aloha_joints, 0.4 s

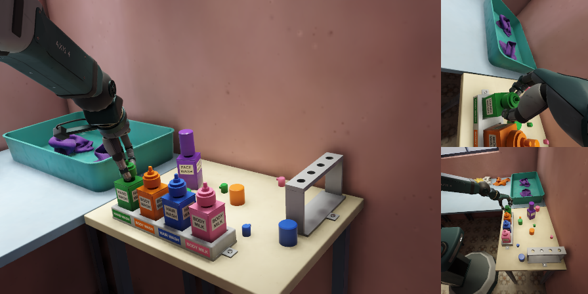R joints -34 11 110 20 -15, 507 306 918, 12 -10 -99, 70 71 1, 39, tips 15 19 124, 24 74 126, 7 74 125. Torso joints 469. Base. Camera 7 -395 1269, 71 61 -35, 63 -78 -7
[-0.588, 0.195, 1.927, 0.344, -0.262, 0.41, 0.015, 0.019, 0.124, 0.024, 0.074, 0.126, 0.007, 0.074, 0.125, 0.469, 0.000, 0.000, 0.000]

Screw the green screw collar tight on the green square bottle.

[-0.630, 0.137, 2.078, 0.088, -0.823, 0.42, 0.016, 0.019, 0.124, 0.024, 0.074, 0.126, 0.007, 0.074, 0.125, 0.469, 0.000, 0.000, 0.000]
